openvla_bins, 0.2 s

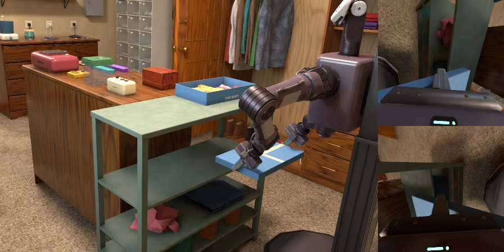R 484 100 1806, -43 61 67, 55 76 -34, 0. L 199 181 1532, -48 61 63, -54 -77 34, 0. Base. Camera 1362, 5 -94 -33

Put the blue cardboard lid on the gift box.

129 114 123 128 128 128 0 128 114 123 128 128 128 0 128 128 128
